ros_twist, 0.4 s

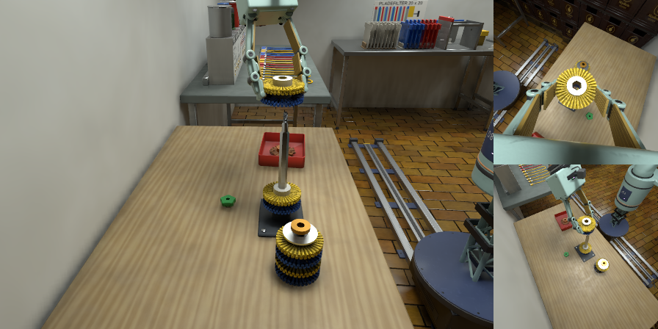R 848 269 354, -19 48 -86, 93 37 0, 89. Camera 876 1003 561, 6 -87 -49, -100 -6 -2

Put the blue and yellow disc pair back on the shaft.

twist: {linear: {x: -0.019, y: 0.044, z: 0.006}, angular: {x: 0.00, y: 0.00, z: 0.00}}
gripper: {position: 0.076}
